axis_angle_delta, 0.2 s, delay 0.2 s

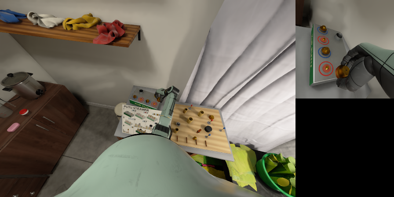R 697 -145 932, 0 -1 -100, 90 44 0, 41, tips 20 25 149, 31 85 150, 8 85 150, -13 51 68. Base. Camera 104 29 1747, 60 -6 -80, -7 -100 2

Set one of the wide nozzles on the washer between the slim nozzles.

position: 3.4 9.7 0.1; rotation: 0.04 0.00 1.00 15.2; gripper: 2.7; thumb: 0.1 1.8 -0.3; index: -0.1 -0.9 -0.1; middle: 0.0 -1.0 -0.3; ring: 0.0 0.0 0.0
